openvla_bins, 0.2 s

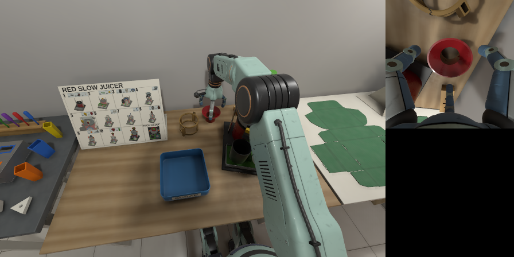R 101 -107 807, 0 63 78, 15 -77 62, 119, tips 0 -68 146, 59 33 147, -59 33 147. Base. Head -8 51. Camera 644, 0 -63 -78

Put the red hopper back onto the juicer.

128 133 134 128 128 128 214 128 128 128 128 128 128 128 128 128 128 128 128 128 128
